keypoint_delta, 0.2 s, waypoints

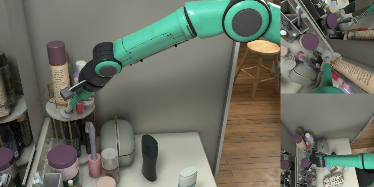R -220 566 798, -52 80 30, -69 -60 40, 40. Camera 817, 0 53 85, 100 0 0

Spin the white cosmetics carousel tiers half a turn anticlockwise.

R479509500475487511483475505
